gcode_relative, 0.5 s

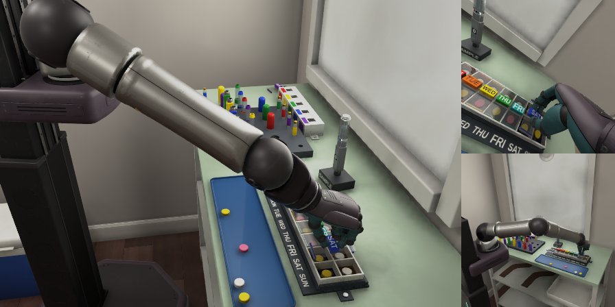R 632 -308 61, 9 8 -99, 97 22 11, 13, tips 15 32 124, 24 60 126, 6 60 125, -10 42 59, -21 40 53. Base. Camera 494 -868 571, -7 86 -51, 100 8 -1

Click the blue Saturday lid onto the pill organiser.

G91 G1 X-0.3 Y1.9 Z-1.8 A0.0 B0.0 C0.0 S0.0
